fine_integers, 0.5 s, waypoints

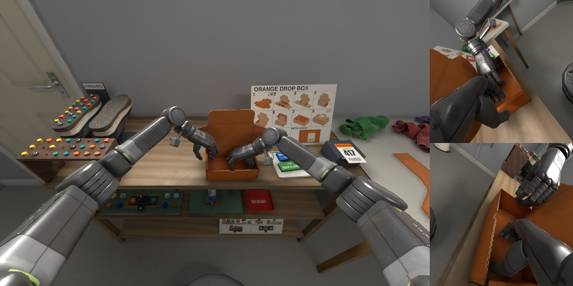R 546 -111 817, 1 0 -100, 21 98 0, 61, tips 15 9 124, 21 85 125, 4 84 125, -13 85 121, -27 87 109. L 549 39 885, -1 -1 -100, -1 100 -1, 26, tips 15 -26 124, 21 -67 126, 4 -67 125, -12 -67 121, -28 -69 109. Base. Head 0 42. Camera 86 0 1409, 73 0 -69, 0 -100 0
54619,-11095,81690,3272,31192,43,6073,1522,870,12405,2083,8505,12505,409,8381,12487,-1273,8495,12127,-2742,8697,10881,54873,3945,88503,91,-31361,192,2619,1481,-2617,12391,2089,-6748,12581,407,-6725,12532,-1213,-6732,12121,-2777,-6936,10902,0,0,0,19,7315

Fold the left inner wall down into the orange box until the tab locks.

54445,-11385,80428,3251,31275,-173,5831,1323,1223,12409,2122,8260,12554,293,8873,12637,-1270,8514,12128,-2733,8704,10878,55970,3857,88677,126,-31348,183,2546,1491,-2598,12393,2090,-6594,12582,410,-6667,12534,-1223,-6720,12117,-2769,-6948,10901,53,-74,0,21,7314
